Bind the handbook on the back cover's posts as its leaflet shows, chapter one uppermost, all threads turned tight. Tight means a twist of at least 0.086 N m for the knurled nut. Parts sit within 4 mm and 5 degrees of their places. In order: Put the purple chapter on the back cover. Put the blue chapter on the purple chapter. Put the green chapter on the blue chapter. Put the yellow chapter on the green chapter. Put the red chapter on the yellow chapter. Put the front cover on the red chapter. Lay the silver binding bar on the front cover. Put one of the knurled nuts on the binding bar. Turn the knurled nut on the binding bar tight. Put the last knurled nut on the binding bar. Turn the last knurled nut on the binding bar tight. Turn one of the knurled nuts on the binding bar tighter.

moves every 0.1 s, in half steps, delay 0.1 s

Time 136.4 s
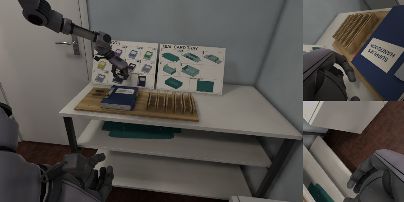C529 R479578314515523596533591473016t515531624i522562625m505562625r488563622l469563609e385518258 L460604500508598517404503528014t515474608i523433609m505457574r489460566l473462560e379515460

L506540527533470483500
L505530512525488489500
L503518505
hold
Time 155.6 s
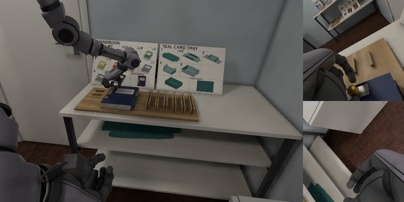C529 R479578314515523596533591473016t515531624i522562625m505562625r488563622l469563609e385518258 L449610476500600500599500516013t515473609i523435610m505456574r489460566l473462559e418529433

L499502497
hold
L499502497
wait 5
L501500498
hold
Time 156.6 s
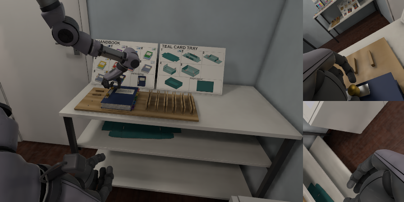C529 R479578314515523596533591473016t515531624i522562625m505562625r488563622l469563609e385518258 L449611476500600500599500516013t515473609i523435610m505456574r489460566l473462559e418529433

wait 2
Lt501499499i500502499
Lt500496499i499506499
Lt500496500
Lt500496500i500505500
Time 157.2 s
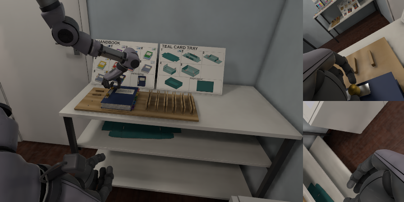C529 R479578314515523596533591473016t515531624i522562625m505562625r488563622l469563609e385518258 L449611476500600500599500516008t515470608i522439609m505456574r489460566l473462559e418529433

Lt500501500i500500499
L498500499t501498498i500503498m500500499r500500499l500500499
Lt501494497i499506497m500500497r500500497l500500497
Lt501491496i499508496
L499498502500506500500m500500497r500500497
L499498502500544500500t501489496i499509496m500500497r500500497l500500498
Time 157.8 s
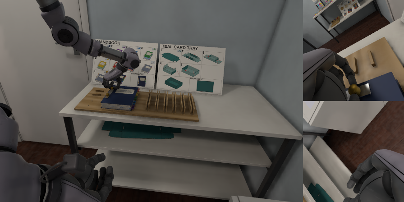C529 R479578314515523596533591473016t515531624i522562625m505562625r488563622l469563609e385518258 L449611476500600500599500516005t515469608i522442608m505456571r489460563l473462557e418529433

L497500503500588500500m500500497l500500498
L497500501500612500500t502489496m500500497r500500497l500500498
L497500501501614498500i499510495m500500497l500499498
L499500502501614498500m500500497r500499497l500499498
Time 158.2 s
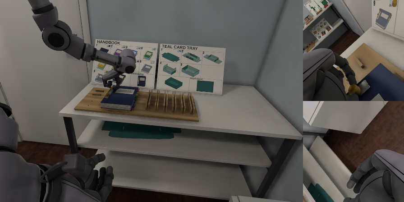C529 R479578314515523596533591473016t515531624i522562625m505562625r488563622l469563609e385518258 L449611476500600500594500467005t514469608i522442609m505456568r489460561l473462555e410533425

L499500502501614498500t503489495i499511494m500500497r500499497l500499498
L501500503501612498500m500500497l500499498
L501500503501614498500
L502500501501612498500m500499498r500499499l500499499
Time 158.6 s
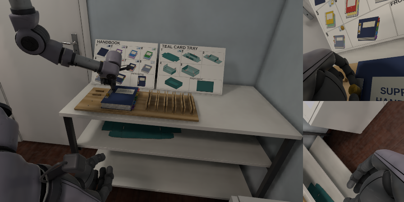C529 R479578314515523596533591473016t515531624i522562625m505562625r488563622l469563609e385518258 L449610477500600500542500409005t515469608i522442609m505456564r488459557l472461552e391535418

L502500501501612498500
L503500499498610499500
L503500499498604499500
L503500499499600497500
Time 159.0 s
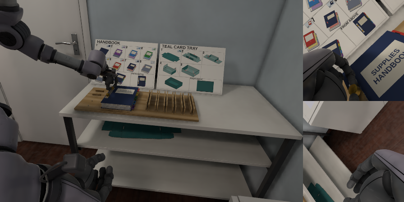C529 R479578314515523596533591474016t515531624i522562625m505562625r488563622l469563609e385518258 L449610477499600500456500410005t515469608i522442609m505455563r488458556l472460551e369530424

L503500499499596497500
L503500499498592499500
L501500498498586499500
L501500498498580499500
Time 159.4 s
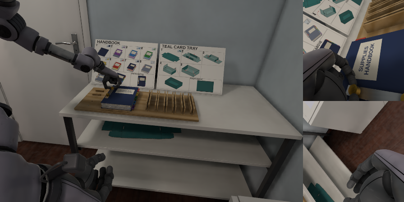C529 R479578314515523596533591473016t515531624i522562625m505562625r488563622l469563609e385518258 L450611477499600501410500457005t515469608i522442609m505455563r488458556l472460551e364524436

L501500498498580499500
L501500498497580501500
L499500497497586501500
L499500496497590501500
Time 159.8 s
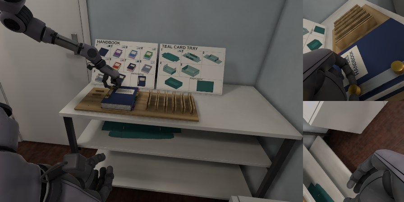C529 R479578314515523596533591473016t515531624i522562625m505562625r488563622l469563609e385518258 L450611477500600501401500513005t515469608i522442609m505455562r488458556l472460551e368518450

L499500496497598501500
L499500496497600501500
L499500496497606501500
L499500497497608501500
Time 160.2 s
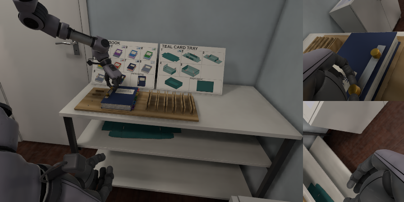C529 R479578314515523596533591473016t515531624i522562625m505562625r488563622l469563609e385518258 L451611477500600501425499567005t515469608i522442609m505455562r488458556l472460551e380519455

L497500497499610502500
L497500497499610502500
L496500499499610502500
L496498499501614503500
